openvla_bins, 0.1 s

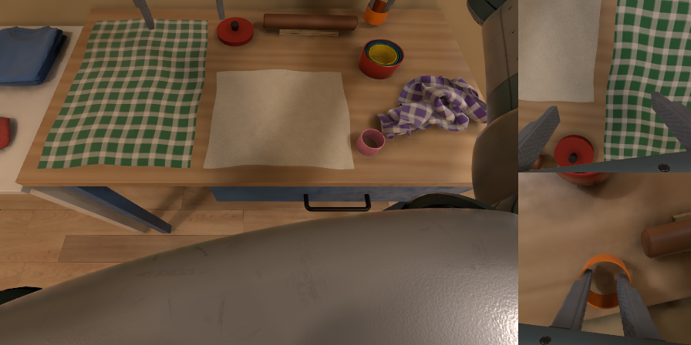R 357 -490 726, 0 40 92, -92 -36 15, 35. L -145 -310 472, 0 40 91, -98 20 -9, 128. Base. Head -13 66. Camera 1350, 0 -40 -92

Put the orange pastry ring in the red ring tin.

128 128 116 128 128 130 80 128 128 128 128 128 128 255 128 128 128 128 128
